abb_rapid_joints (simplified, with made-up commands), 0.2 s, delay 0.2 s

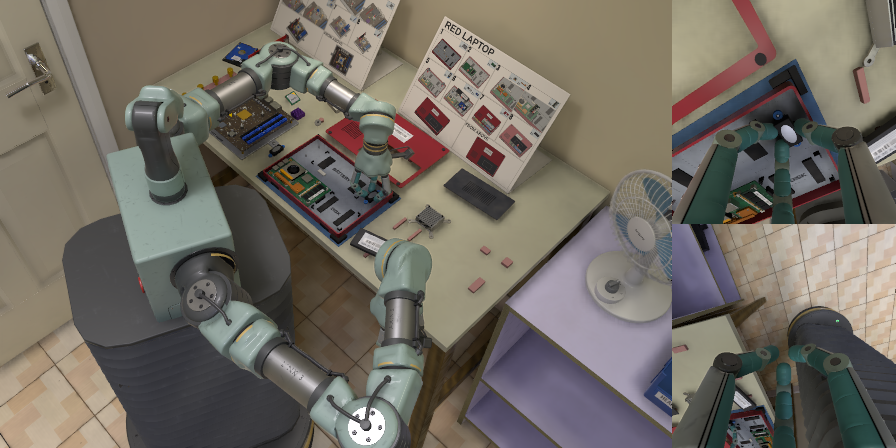R joints 114 69 -97 131 -114 118 45, 346 -316 990, 0 0 -100, -92 39 0, 13, tips 0 -15 146, 13 7 146, -13 7 147. L joints 85 34 -94 93 -119 97 -38, 517 149 829, -5 -8 -100, 38 -92 6, 19, tips 0 22 147, 12 -10 145, -12 -10 145. Torso joints 303. Base. Camera -3 -848 2136, 24 57 -79, 93 -37 1
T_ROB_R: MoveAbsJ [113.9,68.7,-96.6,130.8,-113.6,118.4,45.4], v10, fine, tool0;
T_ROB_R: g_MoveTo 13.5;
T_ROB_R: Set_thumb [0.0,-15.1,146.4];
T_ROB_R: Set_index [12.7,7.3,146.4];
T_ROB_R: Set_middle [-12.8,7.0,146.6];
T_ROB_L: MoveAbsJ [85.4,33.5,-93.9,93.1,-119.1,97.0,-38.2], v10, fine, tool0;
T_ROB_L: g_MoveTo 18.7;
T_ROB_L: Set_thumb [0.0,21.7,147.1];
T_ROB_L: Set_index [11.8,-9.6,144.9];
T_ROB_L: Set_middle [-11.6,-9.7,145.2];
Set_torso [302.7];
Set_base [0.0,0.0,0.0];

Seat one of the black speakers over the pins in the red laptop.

T_ROB_R: g_MoveTo 13.8;
T_ROB_R: Set_thumb [0.0,-15.2,146.4];
T_ROB_R: Set_index [12.9,7.5,146.6];
T_ROB_R: Set_middle [-13.1,7.2,146.7];
T_ROB_L: MoveAbsJ [85.3,33.5,-94.0,93.1,-119.1,97.0,-38.2], v10, fine, tool0;
T_ROB_L: g_MoveTo 17.8;
T_ROB_L: Set_thumb [0.0,21.8,147.1];
T_ROB_L: Set_index [12.3,-10.1,145.3];
T_ROB_L: Set_middle [-11.7,-10.2,145.2];
Set_base [0.1,0.0,0.0];
